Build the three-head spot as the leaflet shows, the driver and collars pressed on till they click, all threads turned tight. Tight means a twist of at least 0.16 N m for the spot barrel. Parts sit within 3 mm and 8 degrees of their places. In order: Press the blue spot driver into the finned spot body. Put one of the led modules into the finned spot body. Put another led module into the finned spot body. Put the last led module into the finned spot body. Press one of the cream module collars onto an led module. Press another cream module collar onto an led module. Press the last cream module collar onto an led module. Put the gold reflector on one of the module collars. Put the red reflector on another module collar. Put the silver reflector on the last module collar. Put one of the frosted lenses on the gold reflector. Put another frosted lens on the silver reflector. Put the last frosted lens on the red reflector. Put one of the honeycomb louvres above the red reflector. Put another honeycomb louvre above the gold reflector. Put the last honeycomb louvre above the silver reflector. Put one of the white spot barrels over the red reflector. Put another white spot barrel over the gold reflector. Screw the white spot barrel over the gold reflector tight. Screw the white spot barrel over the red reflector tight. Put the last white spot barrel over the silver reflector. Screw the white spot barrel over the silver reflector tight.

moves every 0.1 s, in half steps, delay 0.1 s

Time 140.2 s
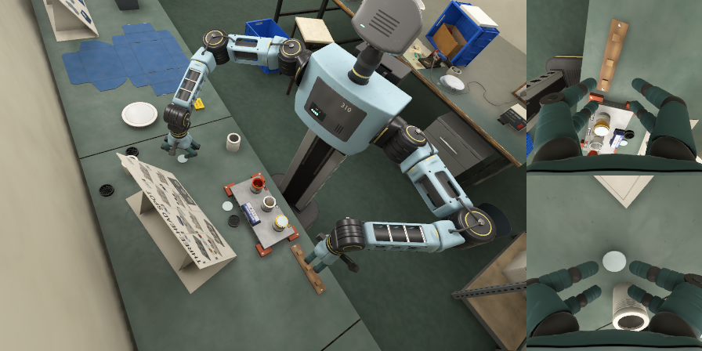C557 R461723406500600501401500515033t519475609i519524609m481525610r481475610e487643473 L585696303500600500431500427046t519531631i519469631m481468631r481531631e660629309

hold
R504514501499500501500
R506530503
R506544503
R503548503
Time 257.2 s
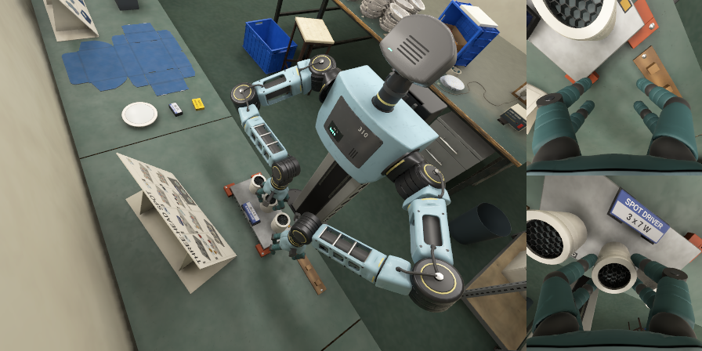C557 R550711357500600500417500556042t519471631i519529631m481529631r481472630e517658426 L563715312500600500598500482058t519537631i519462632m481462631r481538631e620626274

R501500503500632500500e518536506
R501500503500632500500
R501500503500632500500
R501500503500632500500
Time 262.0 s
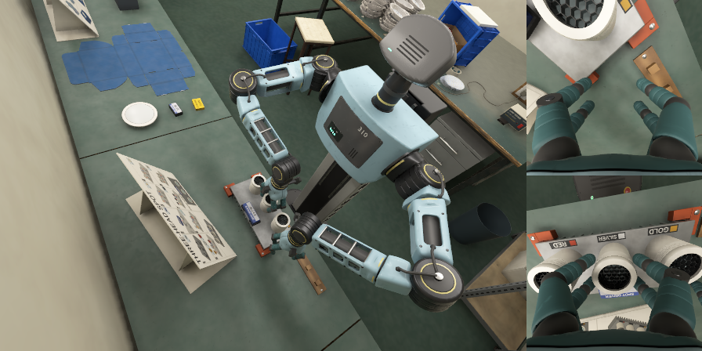C557 R550711357500600500539500408046t519469631i519531631m481532631r481468631e513641422 L563715312500600500598500482058t519537631i519462632m481462631r481538631e620626274

Rt499500500i500500501m500499500r500500501
Rt500504499i500494499m500493499r500506499
Rt500508498i500487497m500486497r500513497
R501500503500506500500t500511498i500482496m500482496r500518496
R501498503500544500500i500484496e502516504
R501498503500588500500
R501498503500622500500r500516496
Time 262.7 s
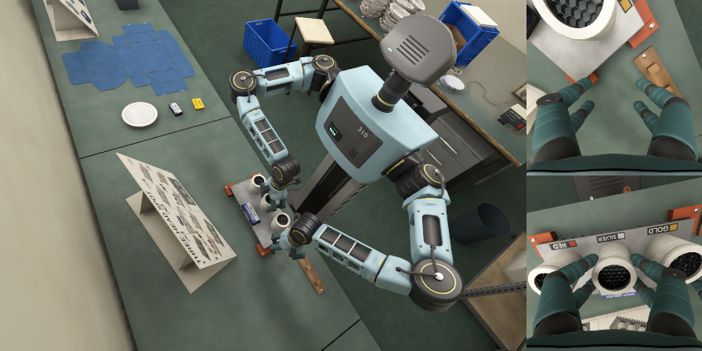C557 R550711357500600500533500406040t519472631i519528631m481530631r481471631e513642422 L563715312500600500598500482058t519537631i519462632m481462631r481538631e620626274

R501498503500636500500t500509498m500483496
R501498503500638500500
R500498504500640500500
R500500504500638500500
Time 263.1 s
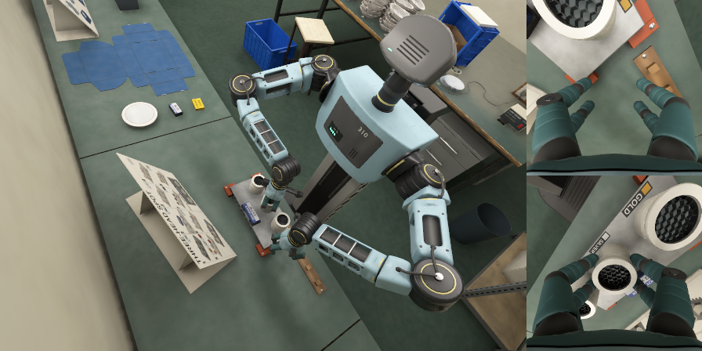C557 R550711357500600500462500408040t519472631i519528631m481530631r481471631e514646423 L563715312500600500598500482058t519537631i519462632m481462631r481538631e620626274

R500498504500640500500
R500498504500640500500
R500498504500640500500
R501500505500638500500
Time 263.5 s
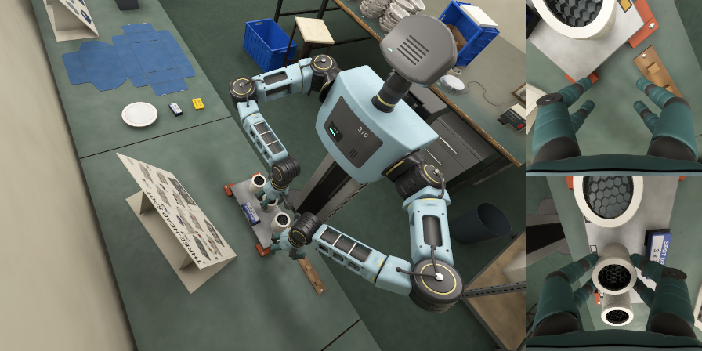C557 R550711357500600500407500464040t519472631i519528631m481529631r481471631e514650424 L563715312500600500598500482058t519537631i519462632m481462631r481538631e620626274

R501498505500638500500
R501500505500640500500
R501498505500640500500
R501498505500640500500
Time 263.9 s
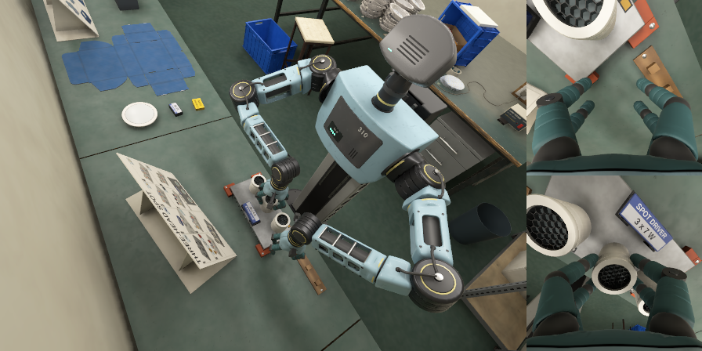C557 R550712357500600500409500542040t519472631i519528631m481529631r481471631e516654425 L563715312500600500598500482058t519537631i519462632m481462631r481538631e620625274

R501500505500638500500e514536508
R502500504500638500500
R502498504500638500500
R502498504500640500500
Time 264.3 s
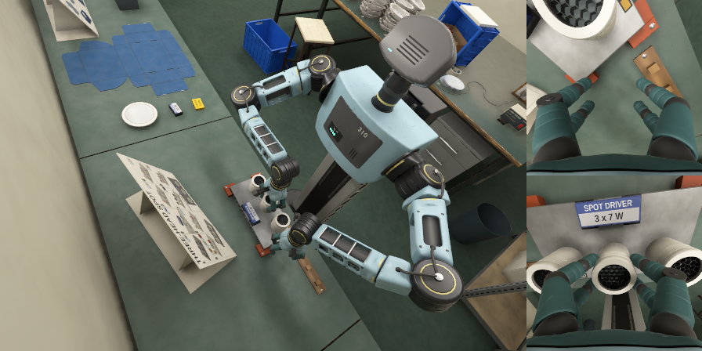C557 R549712357500600500467500594040t519472631i519528631m481529631r481471631e518660426 L563715312500600500598500482058t519537631i519462632m481462631r481538631e620626274

R502500504500640500500
R502500504500640500500
R502500504500640500500
R502498504500638500500e513520501
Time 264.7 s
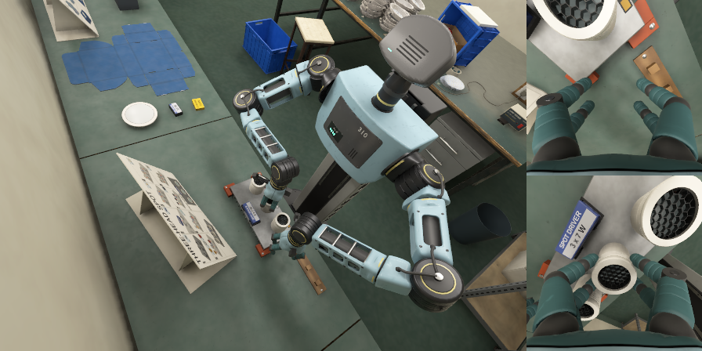C557 R549712357500600500546500589040t519472631i519528631m481529631r481471631e521665427 L563715312500600500598500482058t519537631i519462632m481462631r481538631e620626274

R502498504500638500500e509512501
R502498504500638500500e503502499
R501500503500632500500
R501500503500596500500
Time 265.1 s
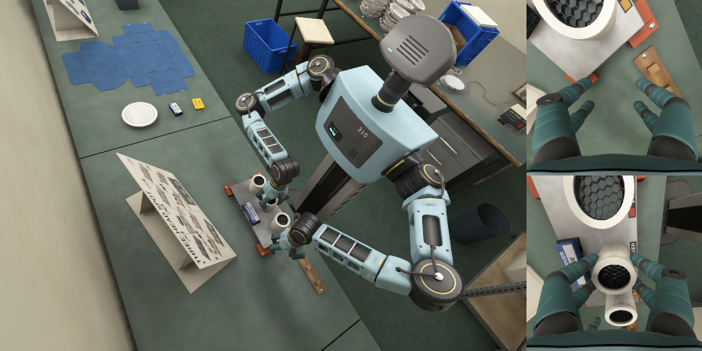C557 R550712357500600500592500539039t519472631i519528631m481529631r481471631e523668428 L563715312500600500598500482058t519537631i519462632m481462631r481538631e620626274

hold
hold
R501498503
hold
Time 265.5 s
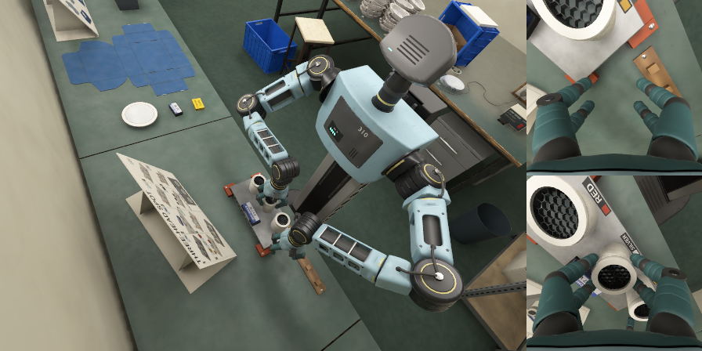C557 R550712357500600500599500488039t519472631i519528631m481529631r481471631e524669428 L563715312500600500598500482058t519537631i519462632m481462631r481538631e620626274

R501498503500500500500
Rt500505499i500492498m500492498r500508498
Rt499500500i500499500m500500499r500501500
Rt500498500i500502500m500502500r500498500
Rt500496500i500503500m500503500r500497500
Rr500497500
Rt500498500i500502500
R501500503500476500500r500499500
R502500501500434500500t500499500
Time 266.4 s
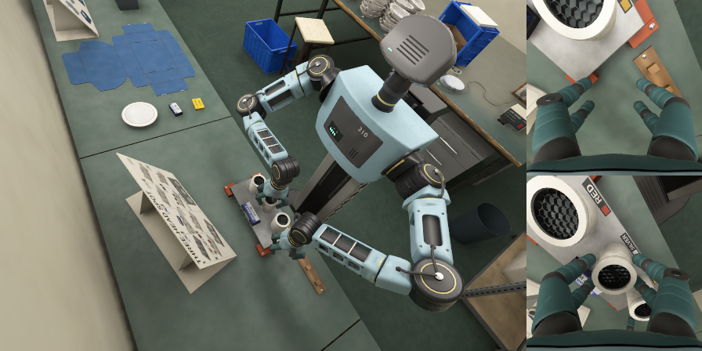C557 R550712357500600500599500488047t519468631i519532631m481533631r481467631e524669428 L563715312500600500598500482058t519537631i519462632m481462631r481538631e620626274

R502500501500392500500i500501500
R501500503500370500500
R501498503500362500500
R501498503500362500500
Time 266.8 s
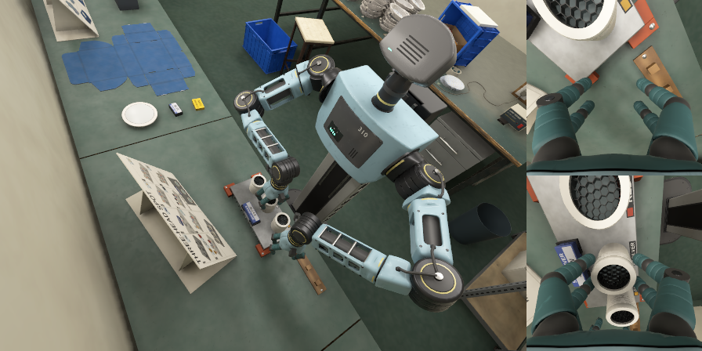C557 R550712357500600500589500545049t519468631i519532631m481533631r481467631e521666427 L563715312500600500598500482058t519537631i519462632m481462631r481538631e620626274

R501498503500360500500
R502498501498360499500
R502498501498360499500
R501498503500360500500
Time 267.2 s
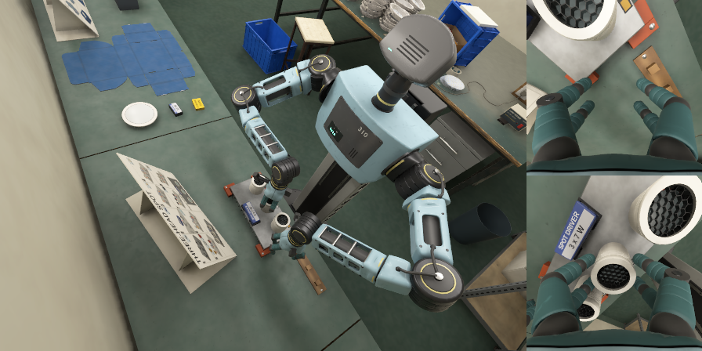C557 R550712357500600500529500596049t519467631i519532631m481533631r481467631e518660426 L563715312500600500598500482058t519537631i519462632m481462631r481538631e620626274

R501500503500362500500
R501500503500362500500
R501500503500362500500
R501498503498360499500
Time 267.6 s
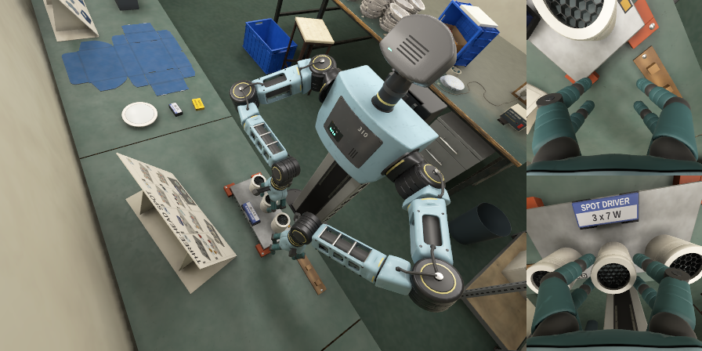C557 R550712357500600501461499592049t519467631i519532631m481533631r481467631e516654425 L563715312500600500598500482058t519537631i519462632m481462631r481538631e620626274

R501498503500360500500
R501498503500360500500
R500498500500360500500
R502500501500360500500
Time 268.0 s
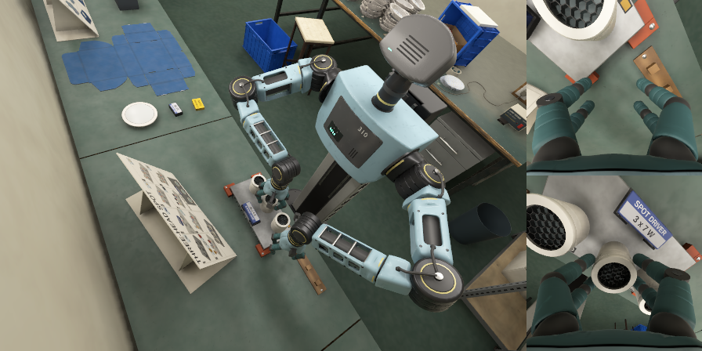C557 R550712357500600500406499535049t519467631i519532631m481533631r481467631e514649424 L563715312500600500598500482058t519537631i519462632m481462631r481538631e620626274

R502498501500360500500
R501498503500360500500
R501498503500362500500
R501500503500362500500
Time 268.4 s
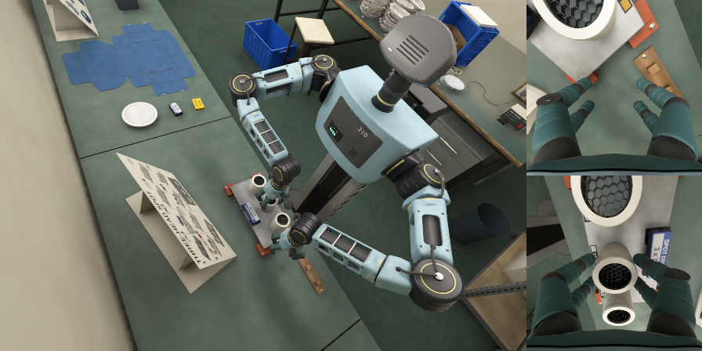C557 R550712357499600500410500456049t519467631i519533631m481533631r481467631e513645423 L563715312500600500598500482058t519537631i519462632m481462631r481538631e620626274

R501500503500362500500
R502500501500360500500
R502498501500360500500
R502498501500360500500
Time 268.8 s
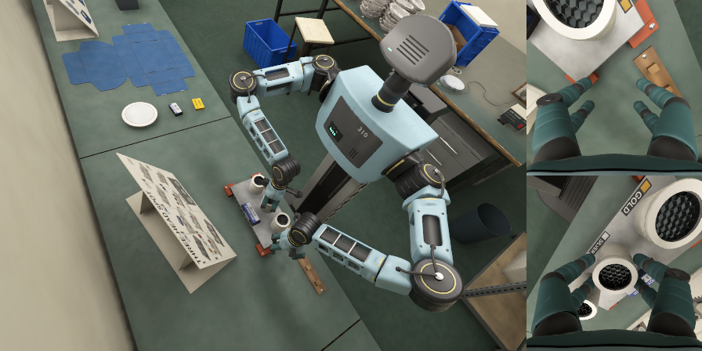C557 R550712357499600500469500405049t519467631i519533631m481533631r481467631e513641422 L563715312500600500598500482058t519537631i519462632m481462631r481538631e620626274

R501498503500384500500
R499500502500428500500
R501500503
hold
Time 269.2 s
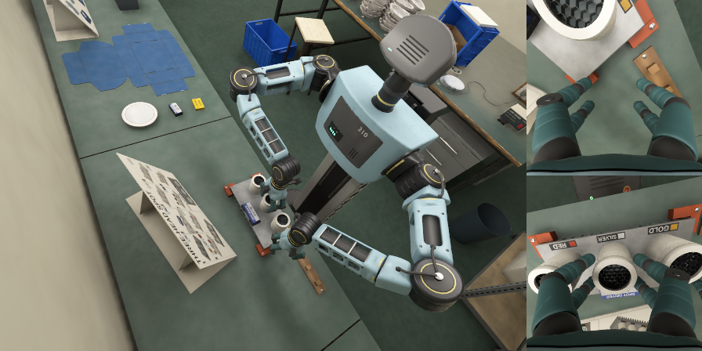C557 R550712357500600499536500407049t519467631i519533631m481533631r481467631e513639421 L563715312500600500598500482058t519537631i519462632m481462631r481538631e620626274

R501498503500498500500
hold
hold
Rt500505500i500495500m500495500r500505500
hold
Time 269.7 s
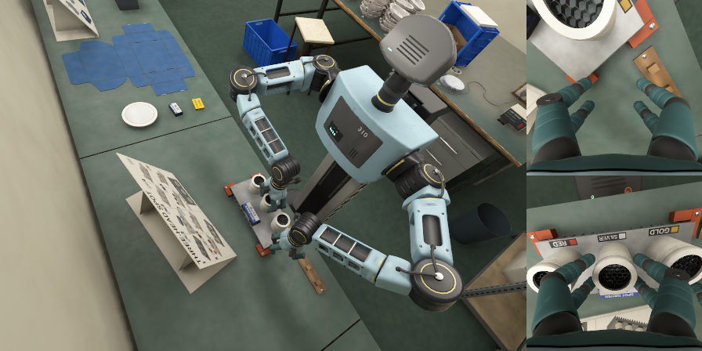C557 R550712357500600500540500408049t519467631i519533631m481533631r481467631e513638421 L563715312500600500598500482058t519537631i519462632m481462631r481538631e620626274

hold
Rt499500500i500499500m500499500r500501500
Rt500504499i500493499m500493499r500507499
Rt500508498i500486497m500486497r500514497
R501500503500508500500t500511498i500482496m500482496r500518496
R501500503500544500500
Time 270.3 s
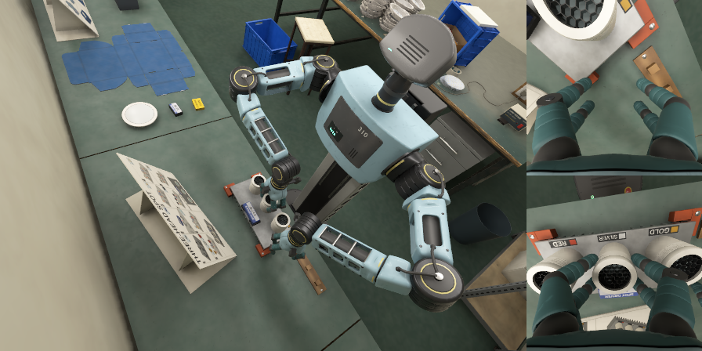C557 R550712357500600500540500408041t519472630i519529631m481530631r481471631e513638421 L563715312500600500598500482058t519537631i519462632m481462631r481538631e620626274

R501500503500586500500i500484496
R501500503500620500500
R501500503500632500500
R501500503500636500500
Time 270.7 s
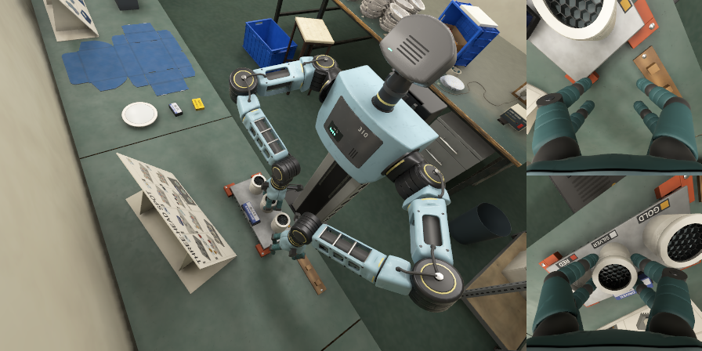C557 R550712357500600500493500400041t519472630i519529631m481530631r481471631e513640422 L563715312500600500598500482058t519537631i519462632m481462631r481538631e620626274

R501500503500636500500
R501500503500638500500
R501500503500638500500
R501500503500638500500
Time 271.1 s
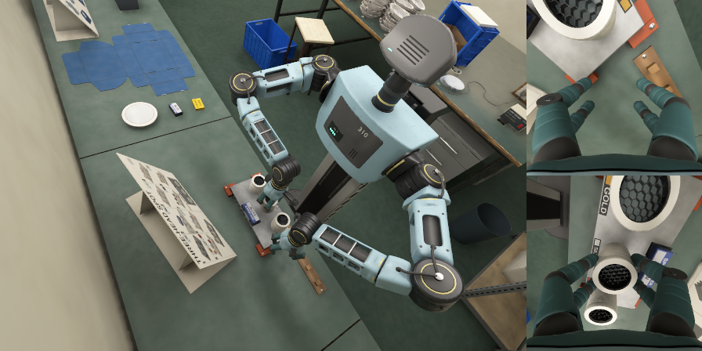C557 R550712357500600500424500435041t519472630i519529631m481529631r481471631e513643422 L563715312500600500598500482058t519537631i519462632m481462631r481538631e620626274

R500500504500636500500
R500500504500636500500
R500500504500636500500
R500500504500636500500
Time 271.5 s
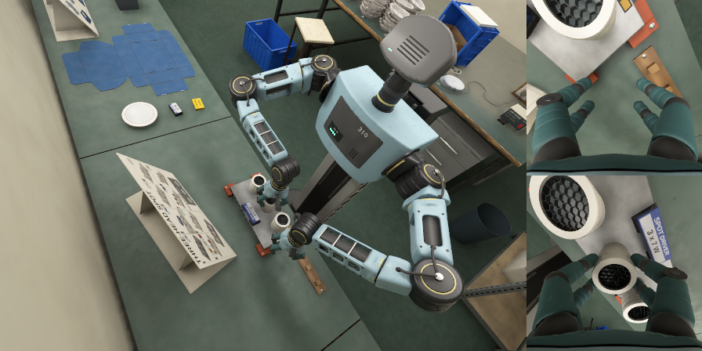C557 R550712357500600501400500508041t519472631i519529631m481529631r481471631e514647423 L563715312500600500598500482058t519537631i519462632m481462631r481538631e620626274

R501500505500638500500
R501500505500638500500e509532508
R501500505499638502500
R501500505500636500500
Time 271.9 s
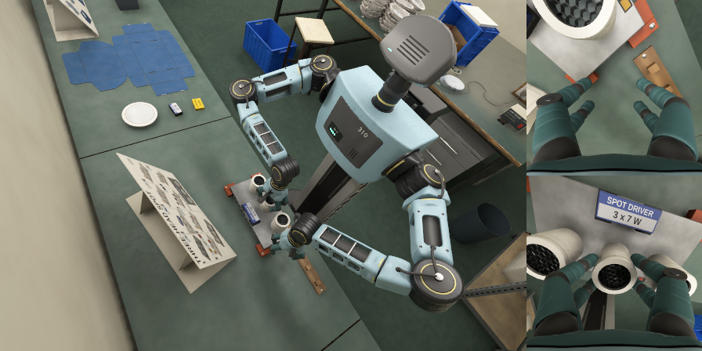C557 R550712357500600500429500570041t519472631i519529631m481529631r481471631e515651425 L563715312500600500598500482058t519537631i519462632m481462631r481538631e620626274

R502500504500636500500
R502500504500636500500
R502500504500636500500
R502500504500636500500
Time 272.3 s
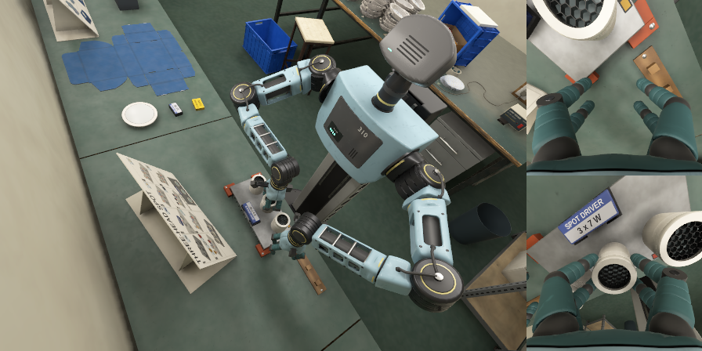C557 R550712357500600500509500600041t519472631i519529631m481529631r481471631e516656426 L563715312500600500598500482058t519537631i519462632m481462631r481538631e620626274

R502500504500636500500
R502500504500638500500
R502500504500638500500
R502500504500636500500
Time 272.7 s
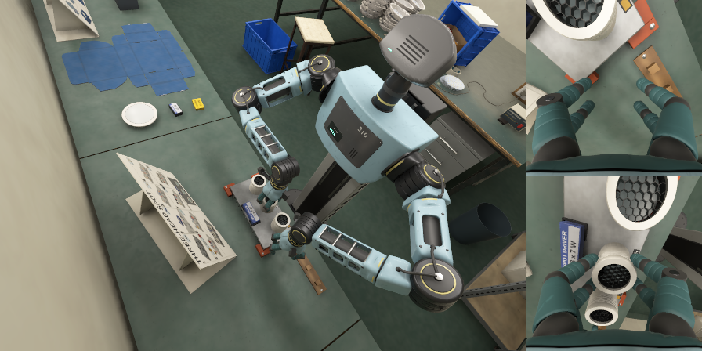C557 R550712357500600500571500571040t519472631i519529631m481529631r481471631e519661427 L563715312500600500598500482058t519537631i519462632m481462631r481538631e620626274

R501500503500636500500
R501500503500636500500e517528503
R501500503500638500500e513520501
R501500503500636500500
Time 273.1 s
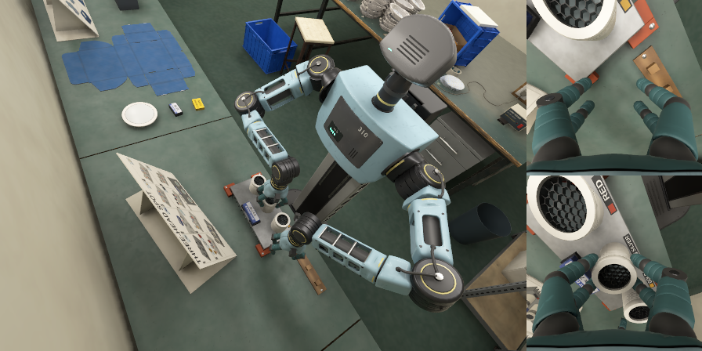C557 R550712357500600500600500500040t519472631i519529631m481529631r481471631e522667428 L563715312500600500598500482058t519537631i519462632m481462631r481538631e620626274

R501500503500630500500
R501500503500592500500
R501500503500550500500
hold
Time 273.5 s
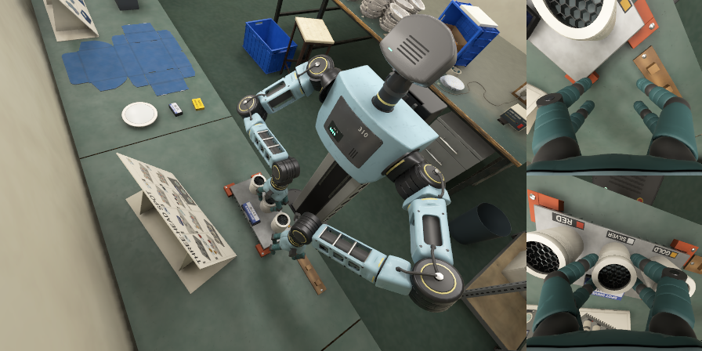C557 R550712357500600500572500430040t519472631i519529631m481529631r481471631e525671428 L563715312500600500598500482058t519537631i519462632m481462631r481538631e620626274

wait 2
Rt500507498i500488497m500488497r500512497
Rt500502499i500496499m500496499r500504499
Rt500499500i500501500m500501500r500499500
Rt500497500i500503500m500503500r500497500
Rt500497500i500503500m500503500r500497500
hold
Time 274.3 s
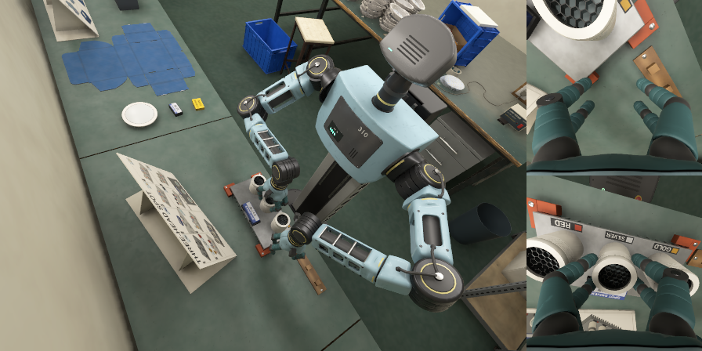C557 R550712357500600500569500428044t519470631i519531631m481531631r481469631e525671428 L563715312500600500598500482058t519537631i519462632m481462631r481538631e620626274

R501500503498494499500
R501498503498456499500
R501498503500414500500t500499500
R501498503500380500500
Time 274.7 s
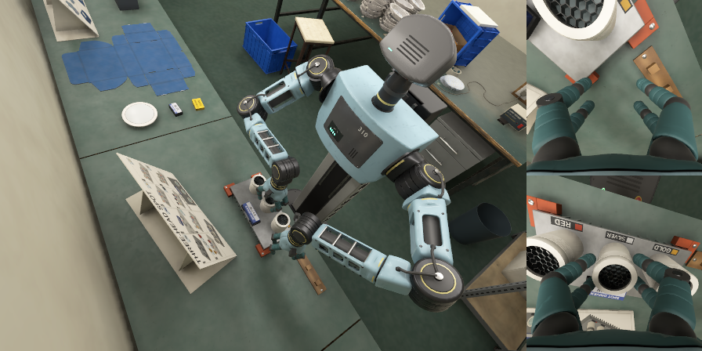C557 R550712357500600500570500429048t519468630i519533631m481533631r481468631e525671428 L563715312500600500598500482058t519537631i519462632m481462631r481538631e620626274

R501500503500366500500
R502500501500362500500
R502498501500362500500
R502498501500362500500
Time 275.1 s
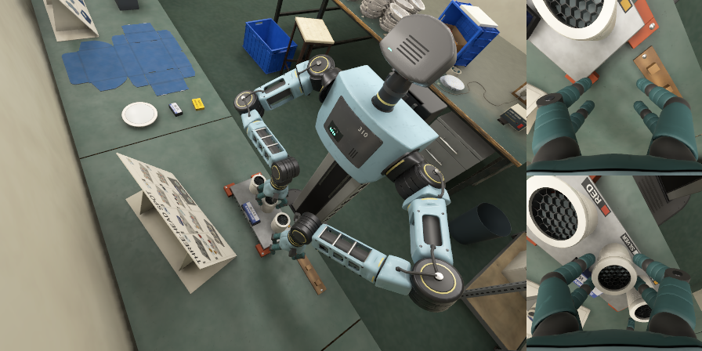C557 R550712357500600500600500497049t519468630i519533631m481533631r481468631e521665427 L563715312500600500598500482058t519537631i519462632m481462631r481538631e620626274

R501498503500362500500
R501498503500362500500
R501498503500362500500
R501500503500362500500
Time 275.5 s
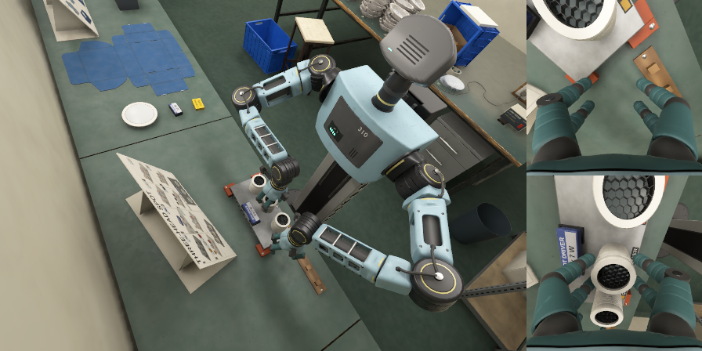C557 R550712357500600500578500562049t519468630i519533631m481533631r481467631e518659426 L563715312500600500598500482058t519537631i519462632m481462631r481538631e620626274

R501500503500362500500
R501500503498362499500
R501498503498362499500
R501498503498362499500
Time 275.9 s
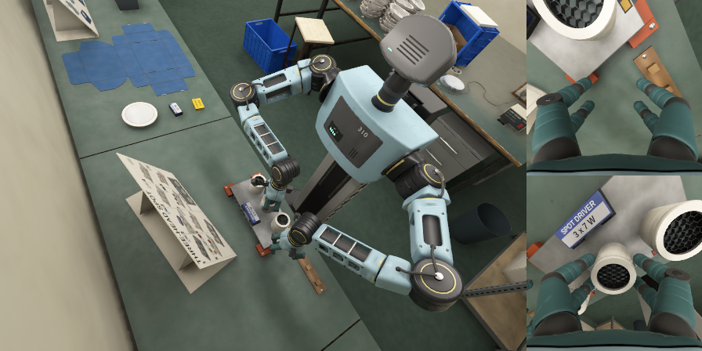C557 R550712357500600501500499600049t519468630i519533631m481533631r481467631e516654425 L563715312500600500598500482058t519537631i519462632m481462631r481538631e620626274

R502498501500362500500
R502498501500362500500
R502498501500362500500t499499500
R501500503500362500500
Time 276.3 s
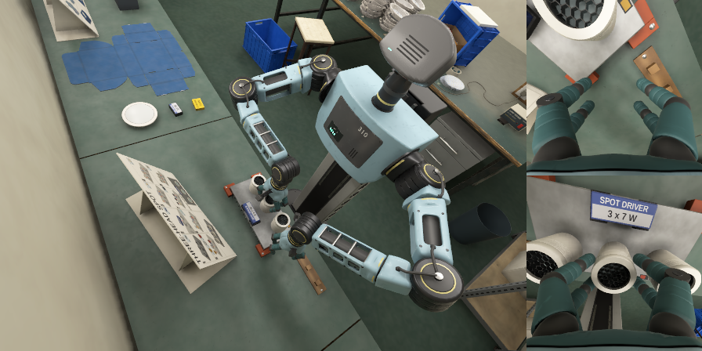C557 R550712357500600500428500570049t519467630i519533631m481533631r481467631e514650424 L563715312500600500598500482058t519537631i519462632m481462631r481538631e620626274

R501500503500362500500
R501500503500362500500
R501498503498368499500
R502498501498406499500
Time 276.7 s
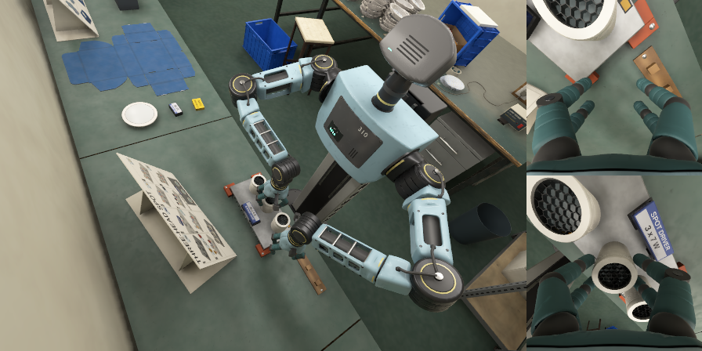C557 R550712357500600501400500497050t518467630i519533631m481533631r481467631e514645423 L563715312500600500598500482058t519537631i519462632m481462631r481538631e620626274

R501498503500448500500
hold
hold
hold
